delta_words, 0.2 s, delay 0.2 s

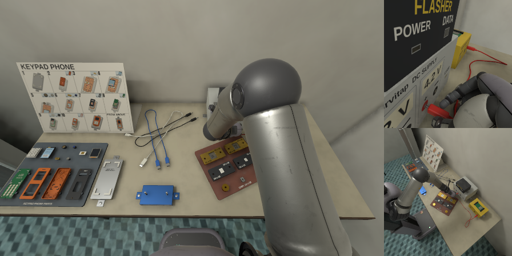R 170 542 419, 1 80 60, 100 -1 -1, 7, tips 10 25 103, 13 52 105, 5 38 53, -8 36 48. Base. Camera 587, 0 79 61, 100 0 0

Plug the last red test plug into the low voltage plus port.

R right 1 down 1 near 20 tipaway 1 ccw 1 tipleft 1 open 2t502498500i499504500m500499507r500498506 B500500500
